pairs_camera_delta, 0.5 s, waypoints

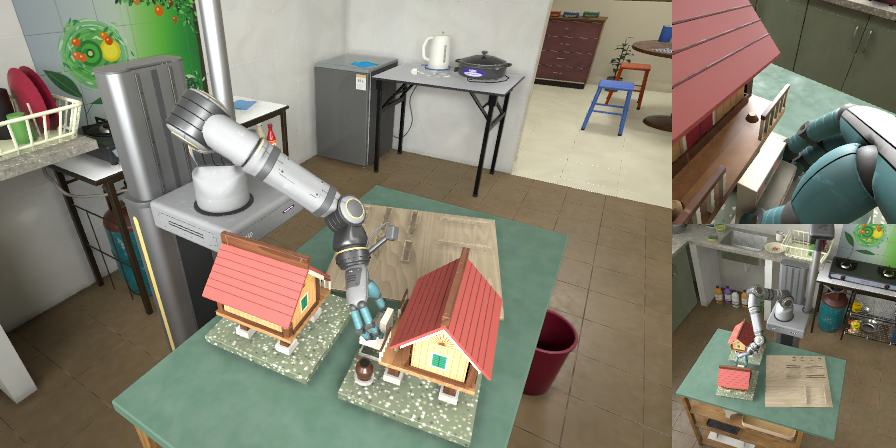R 81 183 768, 51 82 24, -40 48 -78, 37, tips 14 12 105, 18 62 105, 3 61 105. Base. Camera 641, -1 -85 -52

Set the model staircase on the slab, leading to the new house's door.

position x=+4 y=+8 z=-2 rotation rx=-0.1 ry=-1.1 rz=-0.7 grip=-15 thumb thumb_x=+0 thumb_y=+17 thumb_z=-2 index index_x=+0 index_y=-9 index_z=-2 middle middle_x=+0 middle_y=-7 middle_z=-2 | base forward=+0 left=+0 turn_left=+0.0
